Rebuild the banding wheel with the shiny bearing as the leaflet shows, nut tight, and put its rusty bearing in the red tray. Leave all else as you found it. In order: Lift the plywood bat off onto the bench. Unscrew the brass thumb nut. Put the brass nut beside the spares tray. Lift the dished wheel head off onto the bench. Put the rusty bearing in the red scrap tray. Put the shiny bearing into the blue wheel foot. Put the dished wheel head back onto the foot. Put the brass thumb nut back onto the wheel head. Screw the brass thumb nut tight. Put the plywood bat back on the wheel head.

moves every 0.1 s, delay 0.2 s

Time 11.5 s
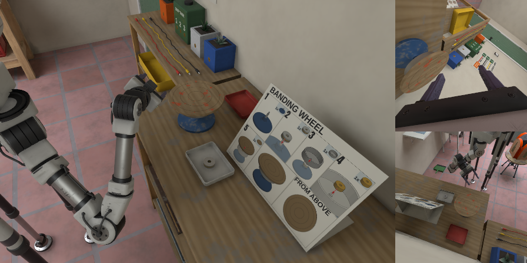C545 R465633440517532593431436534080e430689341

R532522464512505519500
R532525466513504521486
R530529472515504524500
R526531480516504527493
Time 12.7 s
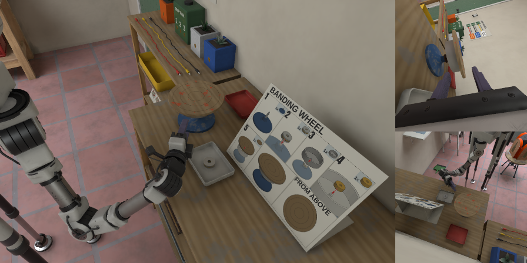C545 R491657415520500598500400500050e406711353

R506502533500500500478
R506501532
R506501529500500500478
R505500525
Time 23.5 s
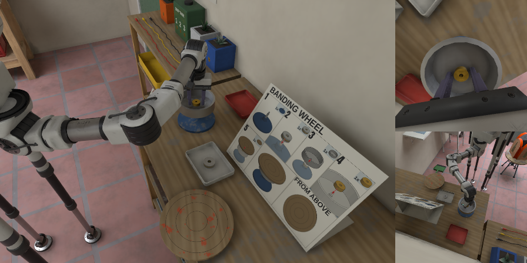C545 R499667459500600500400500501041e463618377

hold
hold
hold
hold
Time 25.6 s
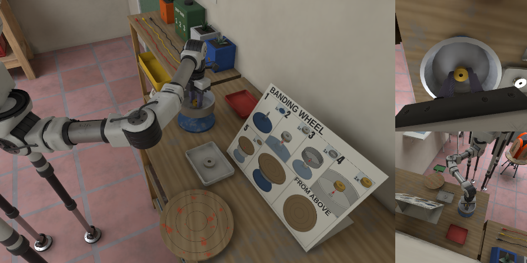C545 R499667459500600500577500436030e464622377

R501500502501498500500
hold
hold
hold
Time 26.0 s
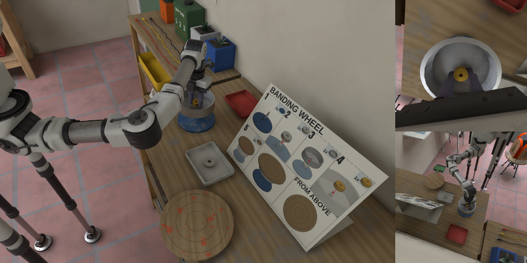C545 R499667459500600500587500450033e464622377

hold
hold
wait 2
R500500500500523500500
R500500500500546500500
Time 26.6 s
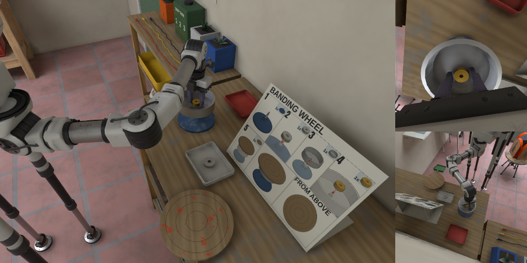C545 R499667459500600500587500450039e464622377

R500500500500555500500e500500500
R500500500500556500500
R500500500500556500500
R500499500499556500500
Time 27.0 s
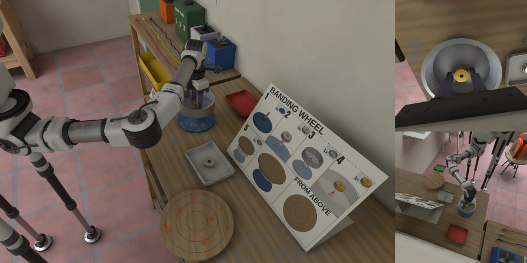C545 R499667459500600500540500408039e464621377

R500500500499556500500
R500500500500556499500
R500500500500556499500e500499499
R500500500500556500500
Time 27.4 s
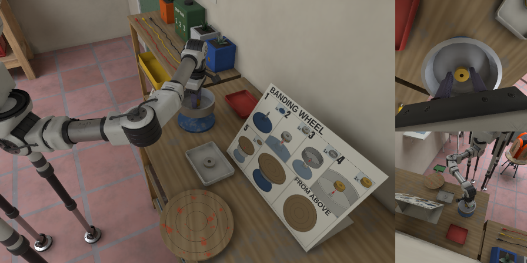C545 R499666459500600500468499405039e463620378

R500500500500556500500
R500500499500556499500
R500500500500556499500
R500500500500556500500
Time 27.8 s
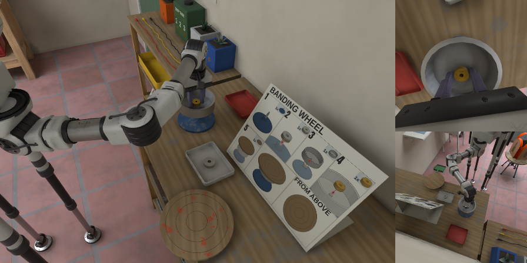C545 R499666459500600500404500470039e463619377

R500500500500556500500
R500500500500556500500
R500500500500555500500e500498501
R501500500500556499500
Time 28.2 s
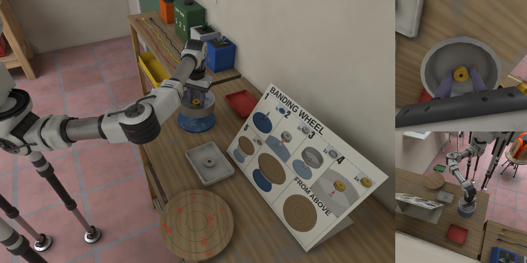C545 R499667459500600500414500551039e463617377

R500500500499556499500
R500499500500556500500
R500500500500556500500
R500500500500556500500
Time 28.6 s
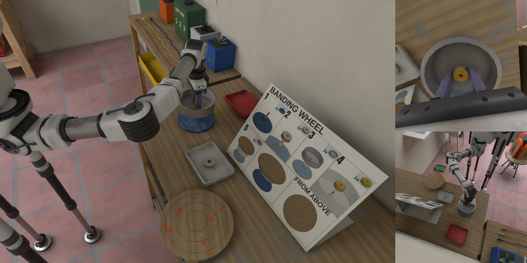C545 R499666459500600500480500598039e463615377

R500500500500556500500
R500500500500556500500
R500500500499556500500
R500500500499556500500e499495502
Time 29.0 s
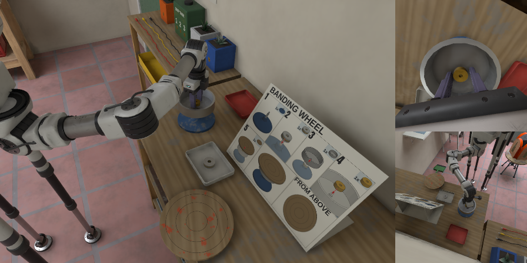C545 R499667459500600500560500580039e462612377

R500500500500556500500
R500500500500552499500
R500500500500532499500
R500500500500511500500
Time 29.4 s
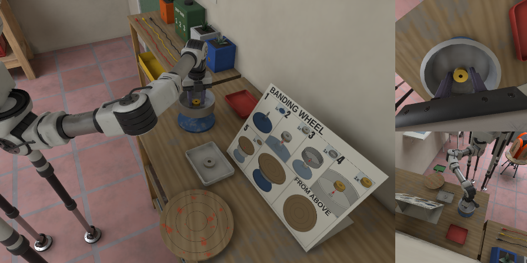C545 R499667459500600500600500510039e461609377

hold
R500500500500500500461
hold
hold
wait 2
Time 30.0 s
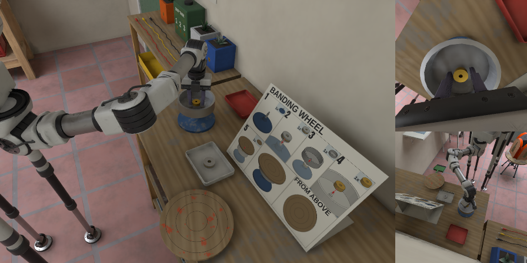C545 R499666459500600500600500491039e461608377

hold
hold
hold
hold
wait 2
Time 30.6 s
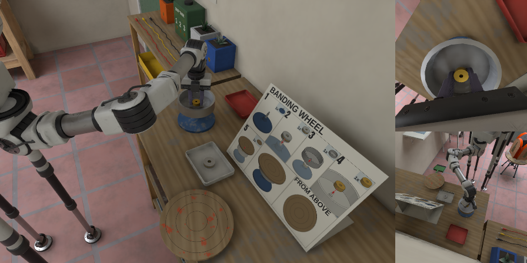C545 R499666459500600500600500491031e461608377

hold
R501500500500477500500
R501500500500454500500
R501500500500445500500
R501500500500443501500
R501500500500443501500
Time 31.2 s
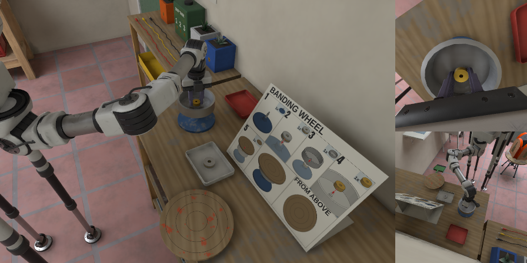C545 R499666459500600500594500533031e461609377

R501500500500444500500
R501500500500443500500
R501500500500443500500
R501500500500443501500
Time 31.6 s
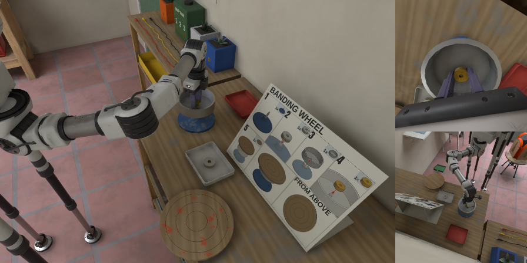C545 R499666459500600500538500592031e462612377

R501500501500444501500
R501500501501444500500
R501500501501444500500
R501500501501444500500
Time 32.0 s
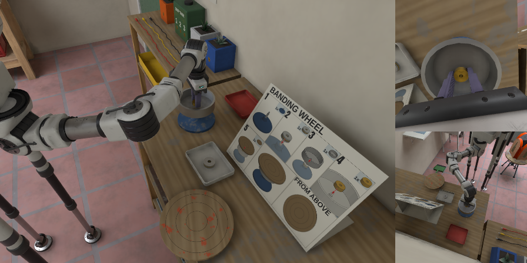C545 R499666459500600500457500590030e463614377

R501500501501443500500
R501500501501443500500
R501500501501444501500e501507500
R501500501500444501500
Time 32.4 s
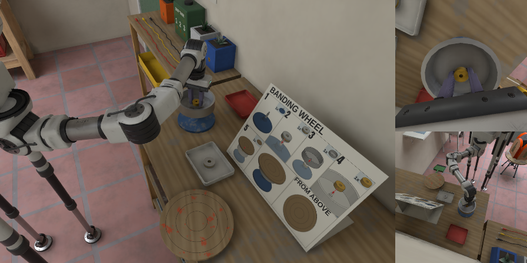C545 R499666459500600500404500528030e463616377

R501500501500444501500
R500500501501444501500
R500500501501443501500
R500500501500443501500
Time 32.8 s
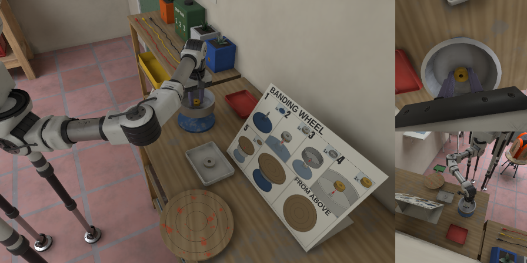C545 R499666459501600499415500448030e463619377

R500500501500444501500
R500500501500444501500
R500500501500444501500
R500500501500444501500
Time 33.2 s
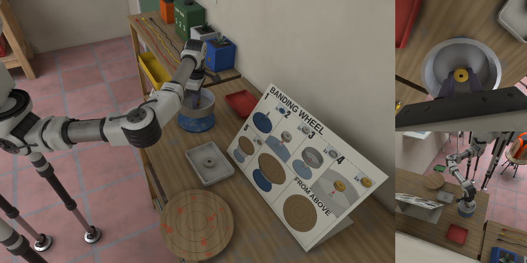C545 R499666459500600500482500402030e463620377

R500500501500444501500
R500500501500443500500
R500500501500447500515
R500500501500467500509
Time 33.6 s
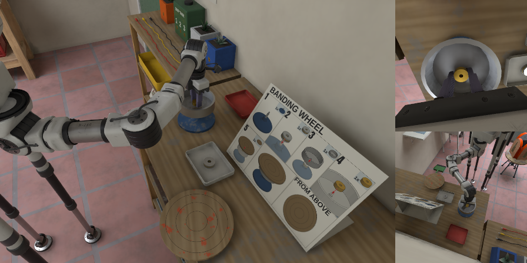C545 R499666459500600500561500420030e464621377

R500500501500488500500
hold
hold
hold
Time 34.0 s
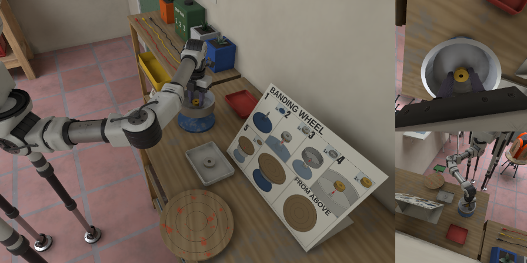C545 R499666459500600500587500451039e464622377

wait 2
R500500500500523500500e500503499
R500500500500547500500
R500500500500556500500
R500500500500556500500
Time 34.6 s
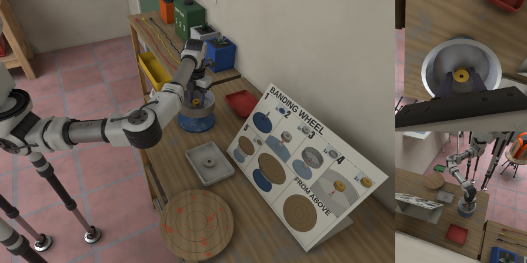C545 R499666459500600500580500440039e464622378

R500500500500556499500
R500500500500556499500
R500500500500556500500
R500500500500556500500
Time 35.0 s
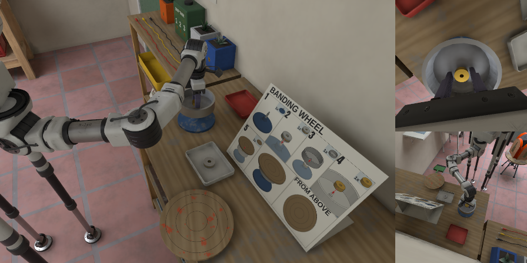C545 R499666459500600500509500400039e464621377

R500500500500555500500
R500500500500555500500e500500500
R501500499500556500500
R500500500500556500500
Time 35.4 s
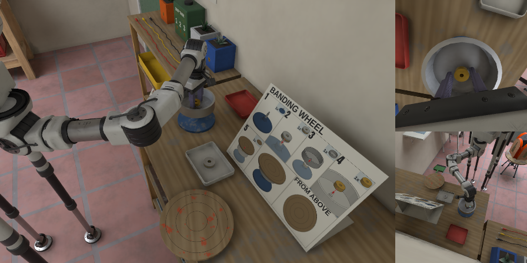C545 R499666459500600500432500426039e463619377

R500499500500556499500
R500500500500556499500
R500500500500556500500
R500500500500556500500
